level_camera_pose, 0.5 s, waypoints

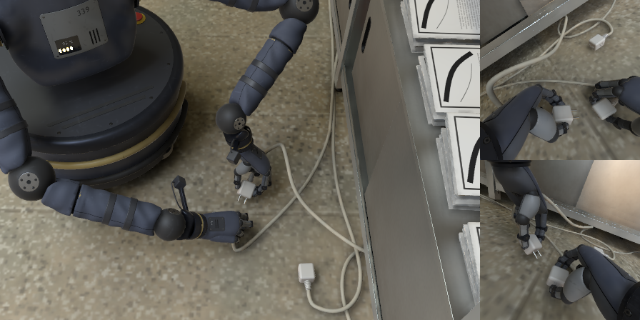R 3 1251 678, 23 90 36, 97 -24 -2, 35, tips 15 21 124, 24 71 126, 6 70 125, -10 40 66, -21 39 59. L 35 1217 767, -30 94 -18, -95 -29 8, 31, tips 14 -27 124, 24 -73 125, 7 -75 125, -10 -43 56, -22 -42 51. Camera 1273, 1 82 57, 100 -2 0
R501813419523590536597476498035t500500500i500500500m500500500r500500500l500500500 L509804442470594482405471508031t500500500i500500500m500500500r500500500l500500500

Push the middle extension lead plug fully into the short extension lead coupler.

R501812419523590537597477496018t504537486i498480494m499480493r500500496l501500495 L508804442471594481404472508017t505465484i498520494m499521493
